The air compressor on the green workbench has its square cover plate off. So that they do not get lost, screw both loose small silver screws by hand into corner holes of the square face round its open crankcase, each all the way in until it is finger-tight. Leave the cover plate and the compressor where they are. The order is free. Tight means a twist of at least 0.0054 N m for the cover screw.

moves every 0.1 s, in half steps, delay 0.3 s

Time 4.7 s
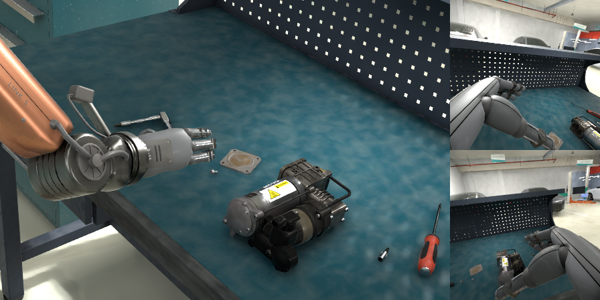C533 R495635473502551586598482508080t513490603i518589604m503590605r489590602e417564429 L464627612565550443429513431081t513510603i518411604m503411605r489410602e387554580

hold
R500504500 L500502500
R500512500e500514500 L500512500e500514500
R500526500e498528501 L500526500e499528498
R500538500e500538500 L500538500e500540500
R500546500e503544498 L500548500e503544505
R500550500e504544500 L500550500e502544508
R500546500e503542501 L500544500e501542502
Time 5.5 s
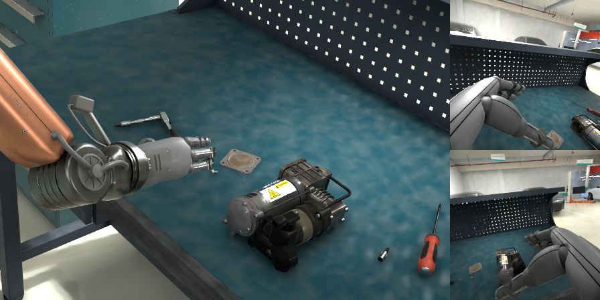C533 R495640472502551586598482508080t513490603i518589604m503590605r489590602e418567429 L464632612565550443429513431081t513510603i518411604m503411605r489410602e388557580

R500538500e500540500 L497538499e499540498
R497538499e497540499 L499538498e499540498
R497540499e497540499 L500540500e500542500
R500542500e500542500 L500542500e501542502
R500540500e500540500 L500540500e500540500
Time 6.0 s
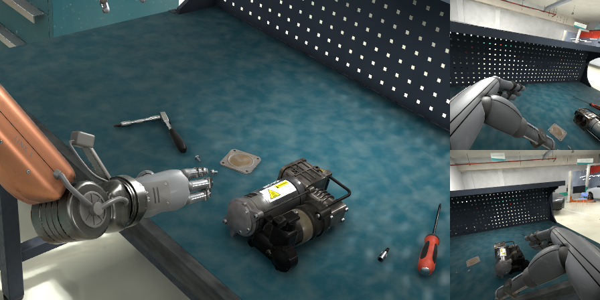C533 R495653473502551586598482508080t513490603i518589604m503590605r489590602e418579429 L464645612565550443429513431081t513510603i518411604m503411605r489410602e388568581

R500538500e500540500 L500538500e499540498
R500538500e500540500 L500540500e500540500
R500540500e500540500 L498540501e500540500
R500538500e500540500 L498538501e499540498
R500532500e496536500 L500532500e499538494
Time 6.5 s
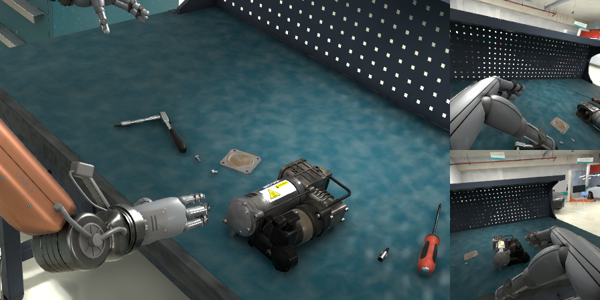C533 R495664473502551586598482508080t513490603i518589604m503590605r489590602e418591428 L464656612565550443429513431081t513510603i518411604m503411605r489410602e388580581

R500520500e492528502 L499520498e496530490
R500506500 L499506498
hold
hold
hold
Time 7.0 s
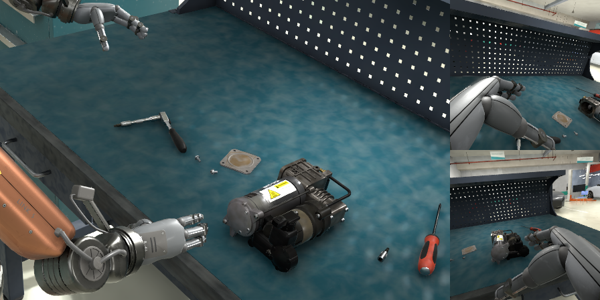C533 R495672473502551586598482508080t513490603i518589604m503590605r489590602e417601429 L464664612565550443429513431081t513510603i518411604m503411605r489410602e388590580

hold
L500500500
Li499500500m500507500r500502500
Li497500500m500525495r500521501
Li496500500m501544478r501546487
Li496500500m502543461r502550465
Lm501525464r502532455
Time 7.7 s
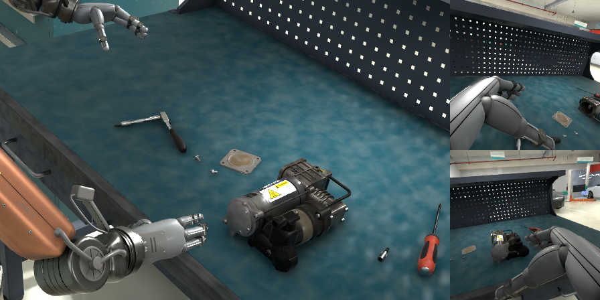C533 R495672473502551586598482508080t513490603i518589604m503590605r489590602e417601429 L464664612565550443429513431081t513510603i518411604m503412605r489410602e388590580

Lm501508480
Lm500501493
Lr500500496
L502500499t500494501i500507500m500500499
L509504495502500503500t500490499i500515494
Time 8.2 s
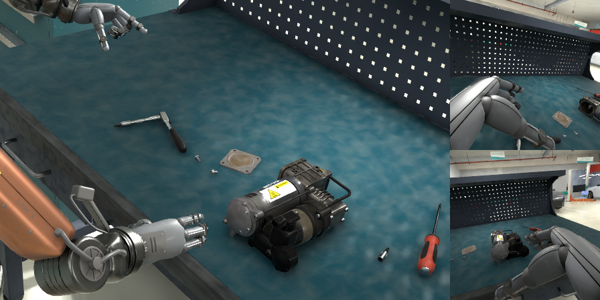C533 R495672473502551586598482508080t513490603i518589604m503590605r489590602e417601429 L464664612565550443429513431061t513511603i513411604m505463565r492466560e388590580

L518512487507502507500t500488495i500515489
L529520478513502513500t500487488i500512488
L541528471515502517500t500489488i501509493
L551532464517502520500t500489491i501510497
L558536460519504524500t501490496i501510499
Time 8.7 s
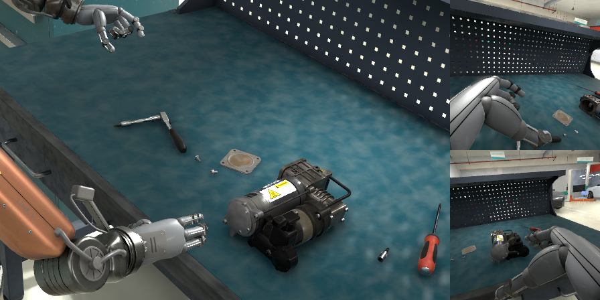C533 R495672473502551586598482508080t513490603i518589604m503590605r489590602e417601429 L466665610564553444428513431043t513500603i513427599m505463563r492466556e388590579

L558536460520504525500t501489499i500505500
L558536460522502524500t501491500i501505500
L558536460521502522500t500496499i501506498m500500499r500500499
L554536462520502521500t500502500i500502500m500501500
L546530467517502520500t500501500m500501500
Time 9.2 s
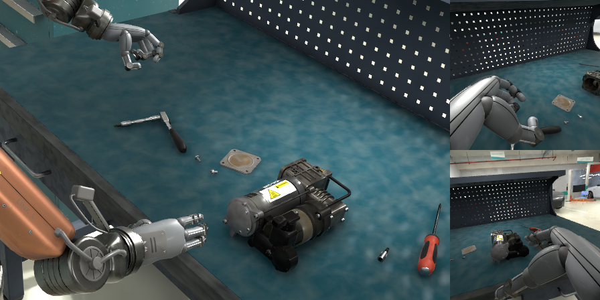C533 R495672473502551586598482508080t513490603i518589604m503590605r489590602e417601429 L479675601549573452424509436018t514483591i514441592m505463563r492466556e391591580

L535524474512502516500t500499500i500502500m500500501
L531522478511502514500t501488496i502512495m500500498r500500499
L531522478513502513500t500497499i500503499m500499500r500500501
L532520476513502513500t500501501i499496502r500500501
L532520476512502512500i499493503
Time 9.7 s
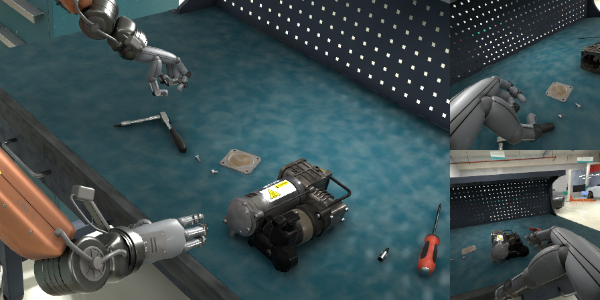C533 R495672473502551586598482508080t513490603i518589604m503590605r489590602e417601429 L492685591533587464421504439013t514479591i514444591m505464562r492466555e401594583

L530516480511502510500
L522512486508502509500
L514508492506500506500
hold
hold
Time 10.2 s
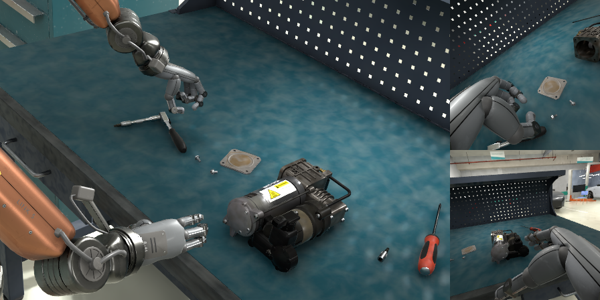C533 R495672472502551586598482508080t513490603i518589604m503590605r489590602e417601429 L500691585521594473420501441010t514477590i515445592m505463562r492466556e416595572

hold
L499506498
L501516497
L501532497
L500544496500498500500e533518489
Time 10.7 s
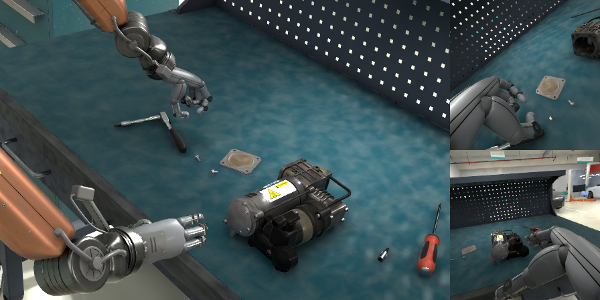C533 R495672473502551586598482508080t513490603i518589604m503590605r489590602e417601429 L502692585518595475420500441011t514477591i515444592m505463562r492466556e419595568

L501552495e544522480
L501554495499498498500e548526475
L500552496e545528475
L499546494500498500500e541526475
L500534496e531520478
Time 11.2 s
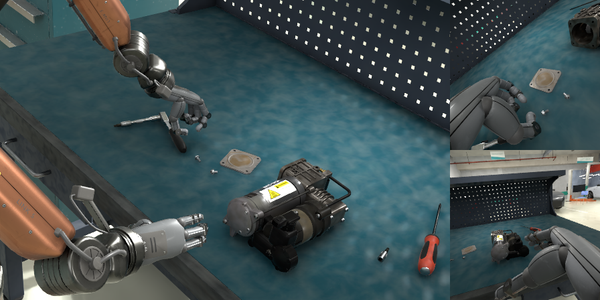C533 R495672472502551586598482508080t513490603i518589604m503590605r489590602e417601429 L502703583519595476420500440011t514477591i515444592m505463562r492466556e427599566

L501522497e521516485
L500510500e511508491
L500502500
hold
hold
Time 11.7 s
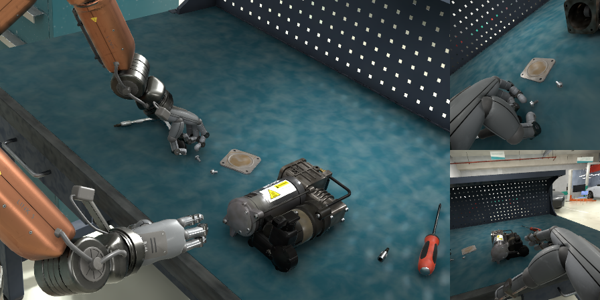C533 R495672473502551586598482508080t513490603i518589604m503590605r489590602e417601429 L502713582519595476421500439011t514477591i515444592m505463562r492466556e436605560

L508504502
L518508506498500501500
L518510506e515514498
L514512503
L507512500
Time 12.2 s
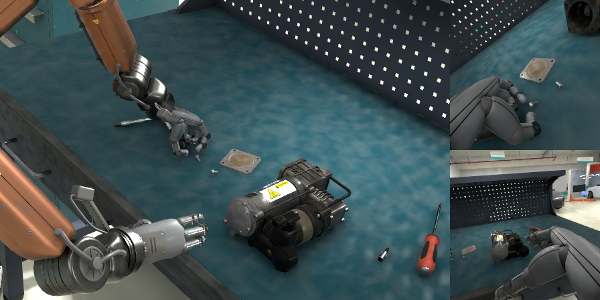C533 R495672472502551586598482508080t513490603i518589604m503590605r489590602e417601429 L503714583519595476421500439011t514477591i515444592m505463562r492466556e437606560

L501510502
L500506500
hold
hold
hold
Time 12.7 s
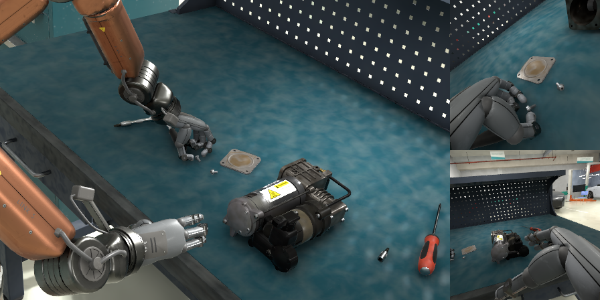C533 R495672473502551586598482508080t513490603i518589604m503590605r489590602e417601429 L506717584519595475421499439011t514477591i515444592m505463562r492466556e441609559

L498500501e506502487
L498502501502500499500e507506481
L500506500e508506486
L498506501e508506490
L498504501
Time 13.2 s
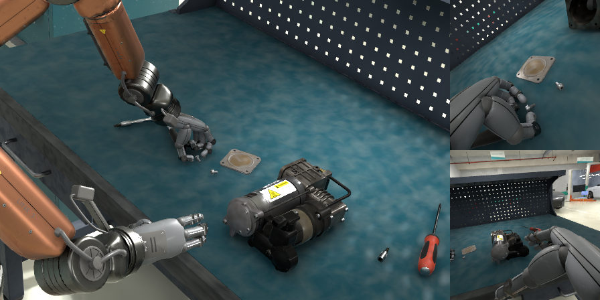C533 R495672473502551586598482508080t513490603i518589604m503590605r489590602e417601429 L506717584519595475421500439011t514477591i515444592m505463562r492466556e442610558

hold
hold
Lt500495500i500505500
hold
R500500500 Li500505500
Li501505500
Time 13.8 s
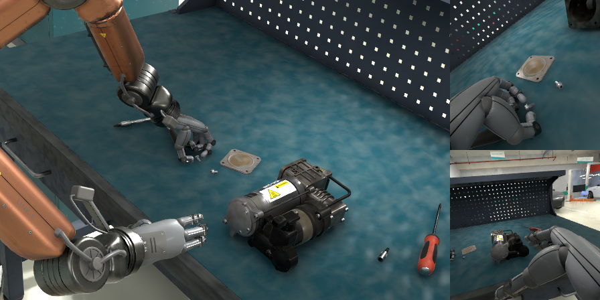C533 R495672472502551586598482508080t513490603i518589604m503590605r489590602e418601429 L506718583519595476421501439011t514477590i515444592m505463562r492466556e443611556

Li501505500
Lt500498500i501505500
Lt500502500i500501500
Lt500501500i500501499m500500499r500500499
Lm500500498r500500498
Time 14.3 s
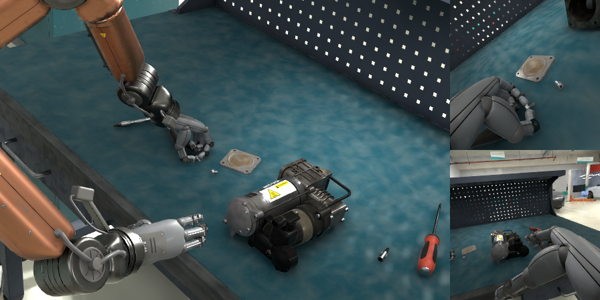C533 R495672472502551586598482508080t513490603i518589604m503590605r489590602e418601429 L506718583519595476421501439003t515473590i516452592m505463562r492466556e443611556

L500496500t500499500i500501500
L500488500m500500498r500500498
L500482500t500498500
L498480501i500502499
L498478501
L500478500t500498499
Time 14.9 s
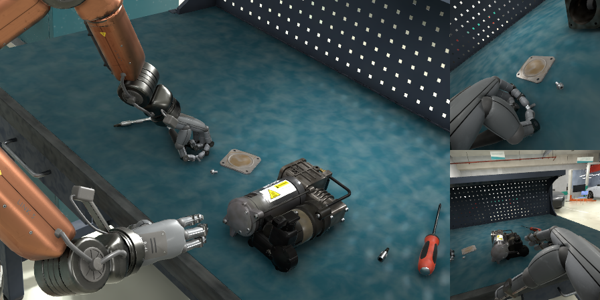C533 R495672472502551586598482508080t513490603i518589604m503590605r489590602e418601429 L506717584519595476421500439003t515474590i516453592m505463560r492466554e442610556

L500486500
L500494500
Lr500499499
hold
hold
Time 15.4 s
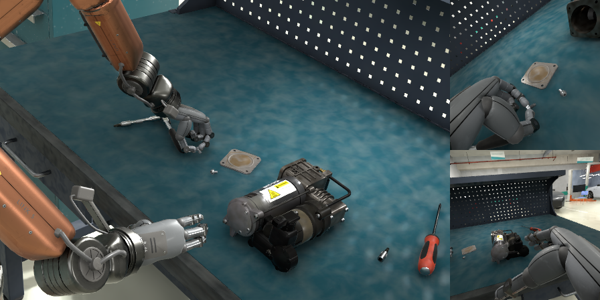C533 R495672472502551586598482508080t513490603i518589604m503590605r489590602e418601429 L506712584519595476421500439003t515473590i515453592m505463559r492466553e439607557

L503490498t500499500
L511480495499498498500t500499500i500501500
L521468492500498496500t500496501i501504500m500500503r500501503
L530460488500498493500t500495501
L546462484500498488500i500503500
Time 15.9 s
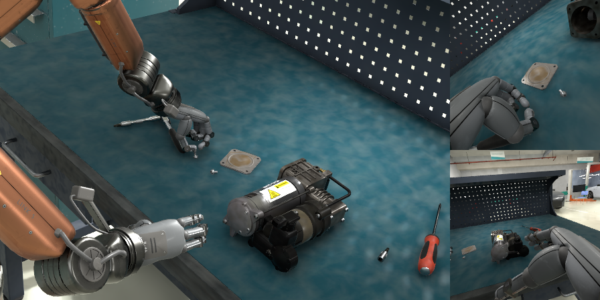C533 R495672472502551586598482508080t513490603i518589604m503590605r489590602e418601429 L506711583519595476421500439000t515472590i516454591m505463559r492465552e438606557

L560472480499498487500t500496500m500500501r500500501
L569486474500498484500t500495500e531528455
L544498485500498488500t500499499i500502499
Lt500499499m500500498r500500499
Lr500500498
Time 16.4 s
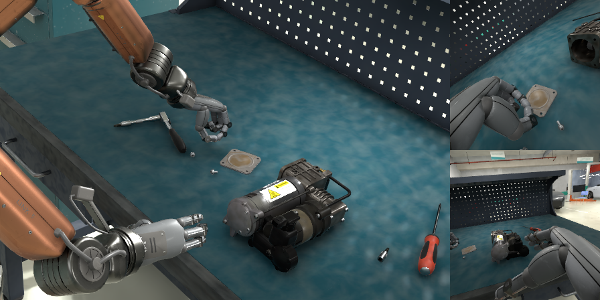C533 R495672472502551586598482508080t513490603i518589604m503590605r489590602e418601429 L517702580527593476422506437000t515467591i516457592m505463562r492466555e438605553

Lt500498499m500500498
Lm500500498
L499500498r500500499
L498500497499502503500
L494500494500504504500e497498499
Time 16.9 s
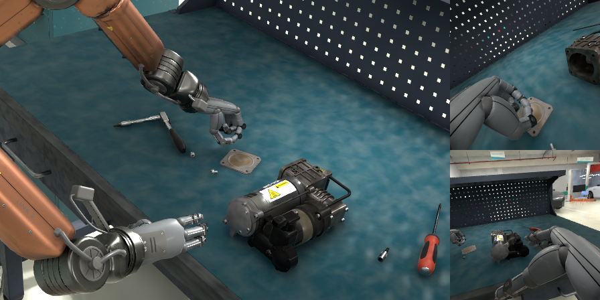C533 R495672473502551586598482508080t513490603i518589604m503590605r489590602e417601429 L523702578532592476423510436000t514467591i516457592m505463560r492466554e441608549

L491502494500504504500e499498494
L490504492501506506500e499498494
L489504493502506508500e497496495
L486504492501506509500e497496495
L483504492502508511500e495494496
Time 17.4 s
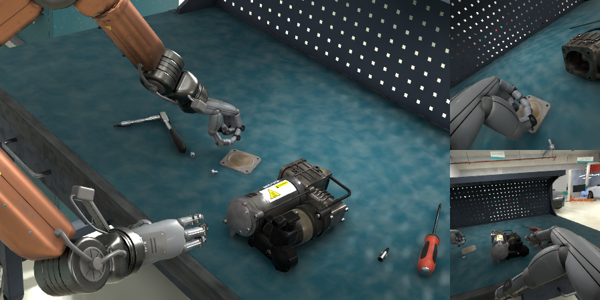C533 R495672472502551586598482508080t513490603i518589604m503590605r489590602e417601429 L522702577529592475422508438000t514467591i516457592m505463559r492466553e441608548

L480504491503508512500e494494494
L477504493505508511500e494494494
L476506496506508513500e494494494
L474506500507508515500e494494494
L474504500508508514500e493494493
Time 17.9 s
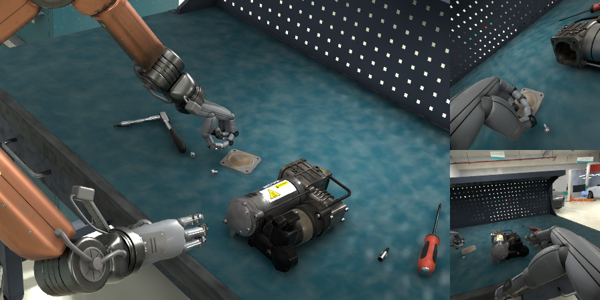C533 R495672472502551586598482508080t513490603i518589604m503590605r489590602e417601429 L518704574519595476417502444000t514467591i516457592m505463559r492466553e440607547

L472502503509506515500e493494493
L472502508512506516500e493494493
L473500509513506513500e493494493
L472498512513506513500e492492491
L473496514514506512500e492492491
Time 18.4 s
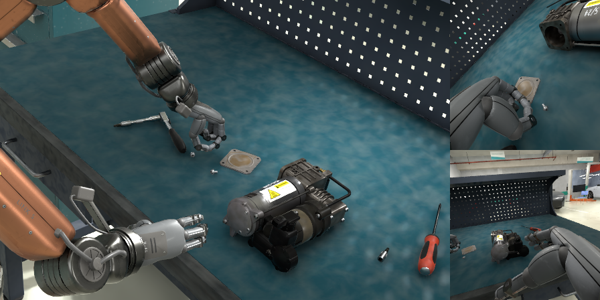C533 R495672472502551586598482508080t513490603i518589604m503590605r489590602e417601429 L510705574505598482414495450000t514467591i516457592m505463559r492466553e438605545

L477494516516506511500e494494490
L479492520518506510500e494494490
L481490519517508508500e492494491
L485488518518508506500e492494491
L487486517518506506500e492494491
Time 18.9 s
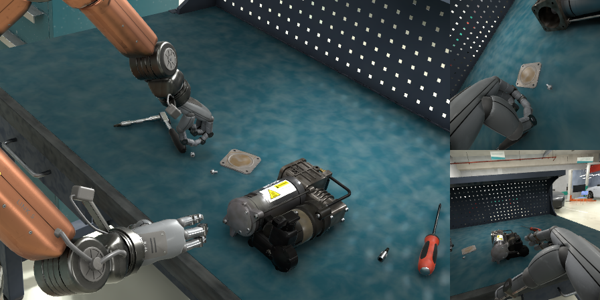C533 R495672472502551586598482508080t513490603i518589604m503590605r489590602e417601429 L503704578493600495412491454000t514467591i516457592m505463559r492466553e436603543

L489484516516506504500e492494491
L492484517515508502500e492494491
L494484513515508502500e493494493
L496484512513508502500e491494494
L498484508512508500500e491496494
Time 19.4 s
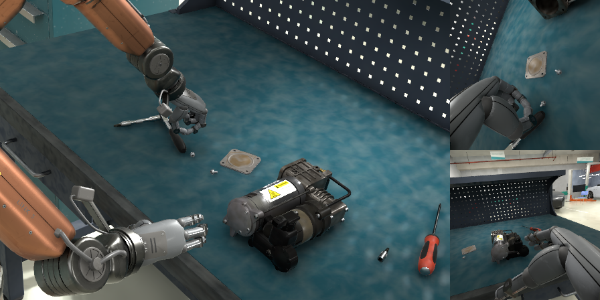C533 R495672472502551586598482508080t513490603i518589604m503590605r489590602e417601429 L499701584488599512409494458000t514467591i516457592m505463559r492466553e433601541

L498486508512508500500e494496494
L500486507510508501500e494496494
L499488505507508500500e495496496
L499490503507506500500e495496496
L499490503507506500500e495496496
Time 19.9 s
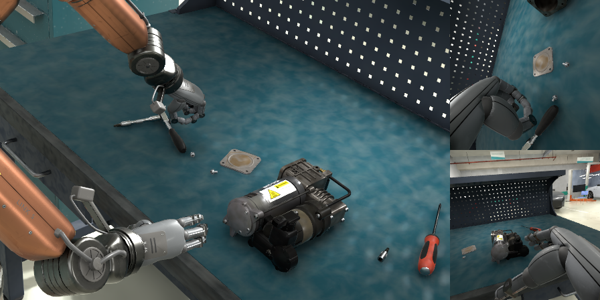C533 R495672472502551586598482508080t513490603i518589604m503590605r489590602e417601429 L498697587488596524406498465000t514467591i516457592m505463559r492466553e431599539

L501492502504506500500e495498496
L500494500504504500500e496498498
L498494501504504500500e496498498
hold
L500498500
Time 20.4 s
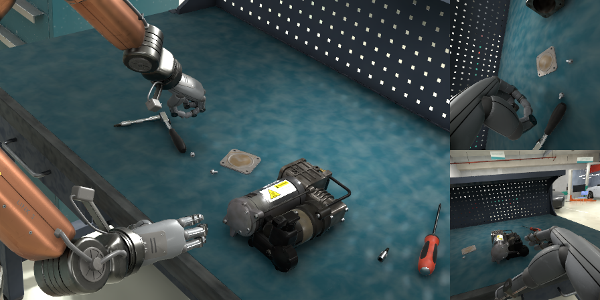C533 R495672472502551586598482508080t513490603i518589604m503590605r489590602e417601429 L498694588490595531404499471000t514467591i516457592m505463559r492466553e430599538

hold
hold
L500500500500502500500
L502510499t500500499i500500499
L504522500500504500500t500504500i499494500m500500502r500500501
L507538500500508500500t500509501i498488500r500500502
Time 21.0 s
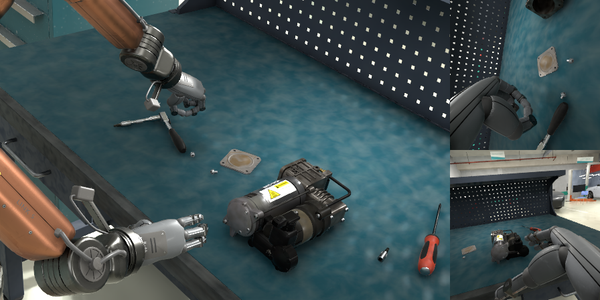C533 R495672472502551586598482508080t513490603i518589604m503590605r489590602e417601429 L498693588491594533404500473000t514467591i516457592m505463559r492466553e429598538

L509550499500512500500t500510500i498488500r500500503
L509556499500512500500t500507500i499492500m500500502r500500502
L509556499500512500500
L507544500500508500500
L504528500500506500500
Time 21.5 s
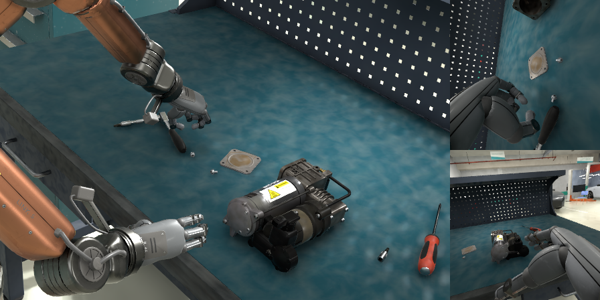C533 R495672472502551586598482508080t513490603i518589604m503590605r489590602e417601429 L500703588493594533402500480009t514476591i515446591m505463561r492466555e435603537

L502512499
hold
L500500500
hold
L500502500
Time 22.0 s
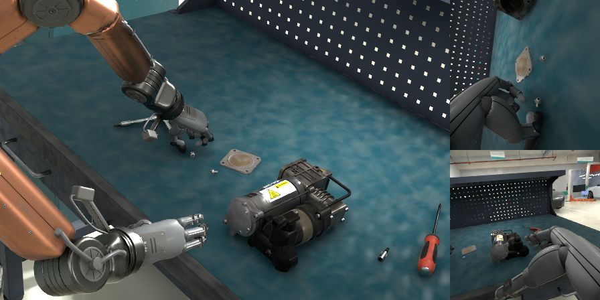C533 R495672472502551586598482508080t513490603i518589604m503590605r489590602e417601429 L502711588495594534401500486011t514477591i514444592m505463562r492466555e442610535

L508510498
L517520497499498498500
L514524496
L503522498500500500500
L499518503
hold
